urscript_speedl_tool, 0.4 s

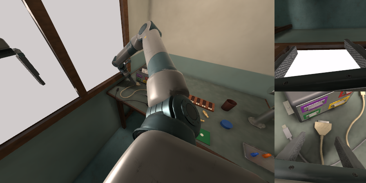R -37 538 745, 47 87 18, 37 -1 -93, 80. L -433 228 248, 0 100 0, -46 0 -89, 128. Camera 592, 0 67 74, 100 0 0

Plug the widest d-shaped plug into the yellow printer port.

speedl(in_tool([-0.001, -0.001, 0.003, 0.00, 0.00, 0.00]), a=5) # right
rq_move(96) # right
speedl(in_tool([0.000, 0.000, 0.000, 0.00, 0.00, 0.00]), a=5) # left
rq_move(0) # left
